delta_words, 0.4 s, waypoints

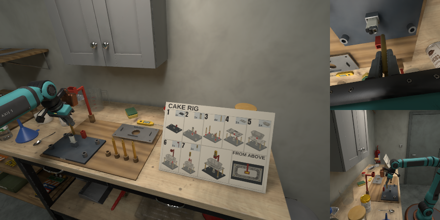R -504 474 741, 8 94 32, -97 1 24, 11. Base. Camera 611, -2 49 87, 100 5 0

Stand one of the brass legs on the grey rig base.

R left 76 down 11 away 39 tipaway 0 close 11 B500500500
